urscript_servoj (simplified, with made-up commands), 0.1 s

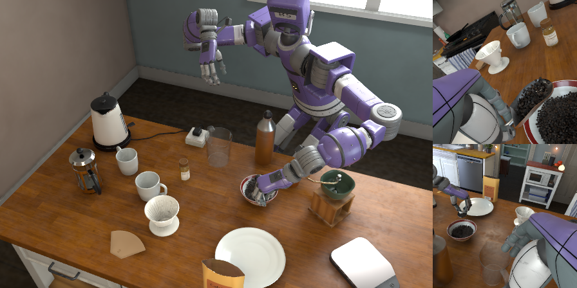R joints 107 36 -41 121 -89 88 -129, 411 -11 301, -26 34 -91, 79 61 0, 60, tips 15 9 124, 21 84 126, 4 85 126, -12 84 122. L joints 121 89 -98 97 108 -44 -24, 498 421 97, 6 -9 -99, -92 39 -9, 5, tips 15 -37 124, 21 -56 125, 3 -57 125, -12 -52 121. Torso joints 368. Camera 1068 1094 1121, -37 -64 -67, -86 50 -1
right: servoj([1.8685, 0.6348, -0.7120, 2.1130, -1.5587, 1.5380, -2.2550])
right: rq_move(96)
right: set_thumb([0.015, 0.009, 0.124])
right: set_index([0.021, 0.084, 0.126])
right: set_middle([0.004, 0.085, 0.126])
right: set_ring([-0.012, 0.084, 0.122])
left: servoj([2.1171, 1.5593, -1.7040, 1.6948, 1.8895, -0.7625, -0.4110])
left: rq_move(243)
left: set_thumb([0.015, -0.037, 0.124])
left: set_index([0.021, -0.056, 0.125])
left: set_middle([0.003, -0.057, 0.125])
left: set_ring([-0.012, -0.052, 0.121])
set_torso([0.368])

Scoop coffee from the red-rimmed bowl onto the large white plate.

right: set_thumb([0.015, 0.010, 0.124])
right: set_middle([0.004, 0.084, 0.126])
left: servoj([2.1129, 1.5438, -1.6811, 1.6164, 1.8436, -0.7508, -0.3391])
left: rq_move(255)
left: set_thumb([0.017, -0.047, 0.120])
left: set_index([0.020, -0.049, 0.122])
left: set_middle([0.004, -0.055, 0.124])
